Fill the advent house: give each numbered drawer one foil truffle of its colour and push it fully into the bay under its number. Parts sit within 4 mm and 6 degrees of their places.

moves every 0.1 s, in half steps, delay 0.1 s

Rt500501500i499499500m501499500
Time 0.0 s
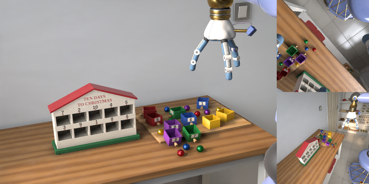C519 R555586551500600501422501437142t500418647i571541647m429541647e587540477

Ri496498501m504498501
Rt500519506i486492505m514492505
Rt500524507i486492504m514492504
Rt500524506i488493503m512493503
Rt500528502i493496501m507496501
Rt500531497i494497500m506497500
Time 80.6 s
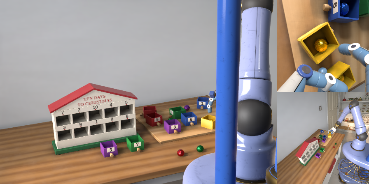C519 R572661636463586536529474592047t500529602i537517646m478512646e586543564

Rt500500499
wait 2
R498488503501490496500t500500501
R491474508499478492500
R486462512497464485500
R483458515495448481500
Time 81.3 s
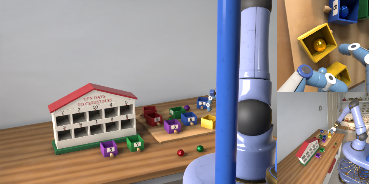C519 R571659636462587533522474594047t500529602i537517646m478512646e584542563

R482464517493434480500t500500499
R484474518492424481500
R488486516491420485500
R489498514490418490500
R490508513490416497500t500500501
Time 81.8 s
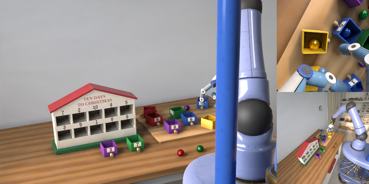C519 R567651640466594505459480589047t500529602i537517646m478512646e579546569

R490512513488418503500
R491514511488420509500
R490516510487420513500t500500499
R491514508487430517500
R493512510488440519500
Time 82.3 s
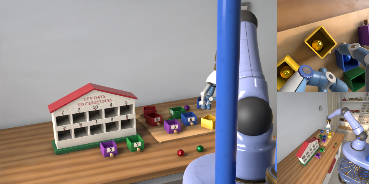C519 R565654642472591471409484538047t500529602i537517646m478512646e580562586

R495510506491456515500t500500501
R496508502494472511500
R497504500496486505500
R498500499499496502500
Rt500500499
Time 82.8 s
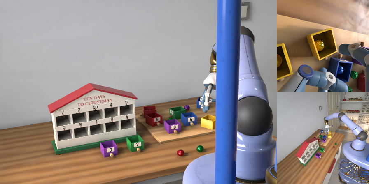C519 R564656643475585455403474504047t500529603i537517646m478512646e581575594

hold
Ri495501501
Ri496502501
Rt500500501i496501501
Ri497499501
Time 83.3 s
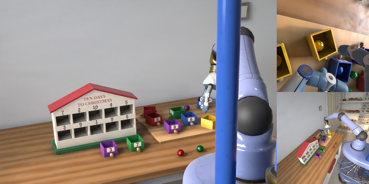C519 R563656642475585455404474505046t500529602i534519647m478512646e581575594

Ri497498500
Rt500500499i496498500
Ri496498500
Ri496498500
Rt500500501i496498500
Ri496498500
Ri496498499
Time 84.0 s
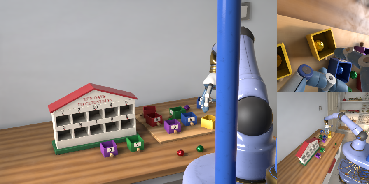C519 R563656642475585455404474505040t500529602i527515647m478512646e581575594

Ri496498499
Rt500499499i496498499
R500502500
R500510500
R500518500
R500522500
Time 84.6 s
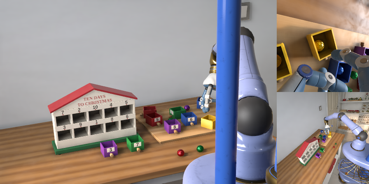C519 R563657642475585455404474505036t500528602i522513646m478512646e581576594

R500520500
R500512500
hold
R500500500t500500499
Rt500501500
R500502500t500501501
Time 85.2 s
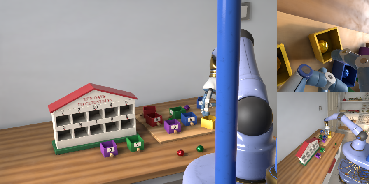C519 R563661643475585455404474505036t500528601i521513646m478512646e581577595

R498508499
R498516499
R498518499
R500516500t500499499
R500510500
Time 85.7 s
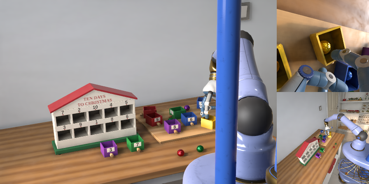C519 R563664642475585454404474505036t500529602i521513646m478512646e581579595

hold
R503502500t500500501
R504500498
R507500498
R507498498
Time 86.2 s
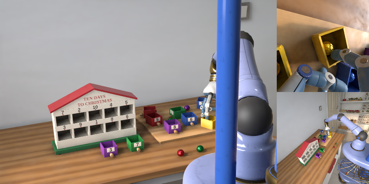C519 R564665642475585455404474505036t500528603i521513646m478512646e581579596

Rt500500499
hold
R497496500
R496492502t500500501
R494482501t500500501
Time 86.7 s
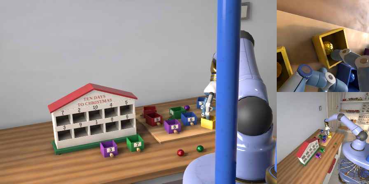C519 R564664642475585455404474505036t500528602i521513646m478512646e581579595

R494474501
R497480500
R497492500t500500499
hold
R500500500
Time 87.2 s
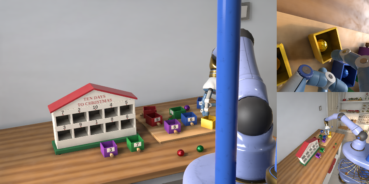C519 R563660642475586455404474505036t500528602i521513646m478512646e581577595

R500498497
R497490488502498501500
R494478472t500500501
R489462451504496501500
R484448432508492503500t500500499e492408438
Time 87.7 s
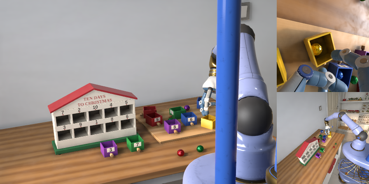C519 R562658638475586455404474503036t500528602i521513646m478512646e581573592

R480438411511486506500t500500499
R476440396514482505500
R474456386520476507500t500500501
R472478382523470510500
R472510382530460510500
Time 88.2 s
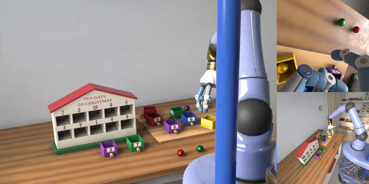C519 R556645613477591465406470484036t500528602i521513646m478512646e579546570

R474536386534454508500
R477548399531456506500t500500499
R482548415528460504500
R489542446519472502500
R494532472509486502500t500500501
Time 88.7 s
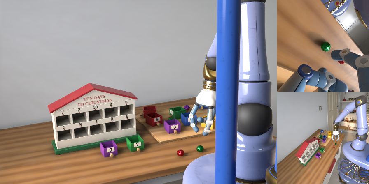C519 R549655587481597483422475443036t500528601i521513646m478512646e575534546

R497518490
R500506497
R500500500500500500500
Rt500500499
R500502500
R499512502
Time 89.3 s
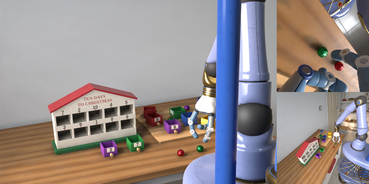C519 R549659585481597485424476439036t500528602i521513646m478512646e575534546

R498524506t500500501
R498534506t500500501
R499536504
R499528502
R500516500t500500499
